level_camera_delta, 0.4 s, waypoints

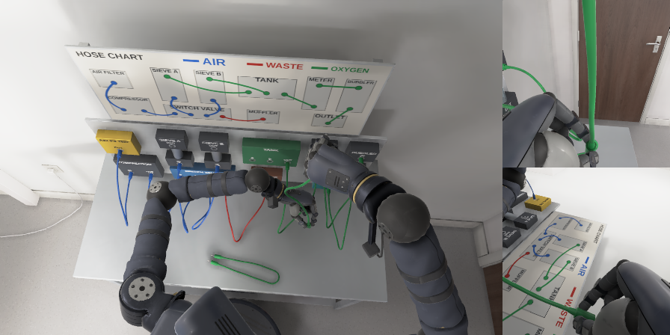R 139 641 336, 12 49 86, -99 1 13, 0, tips 15 37 123, 16 58 126, 7 45 63, -10 42 56, -22 41 51. L 171 1114 324, 29 76 -58, -94 14 -30, 0, tips 14 -35 123, 16 -57 125, 6 -44 66, -10 -41 58, -22 -41 53. Base. Camera 1442, 0 91 42, 100 1 0

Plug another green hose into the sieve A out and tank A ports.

R524546481479518505501t503528486i506470485m500500500r500500500l501500500 L476461506522511508501t507472488i505529485m500499496r500499498l500499498 B500500500
